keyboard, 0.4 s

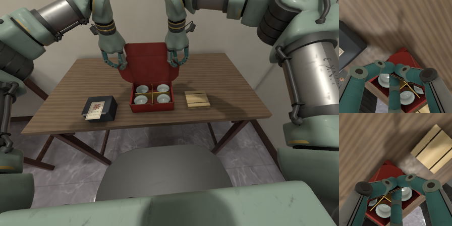R 34 291 512, 6 98 19, 26 17 -95, 1, tips 0 -5 145, 10 4 143, -7 6 146. L -224 291 490, -9 98 19, 9 -18 98, 2, tips 0 6 145, 11 -4 143, -6 -6 146. Base. Camera 492, 0 80 60, 100 0 0

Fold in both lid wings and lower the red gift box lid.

R> a13 f5 s17 i2 e16 j5 x1 thumb -1 0 0 index 2 1 2 middle -1 0 1 L> d15 f4 s15 i3 q15 l5 x2 index 4 -4 4 middle -1 1 0
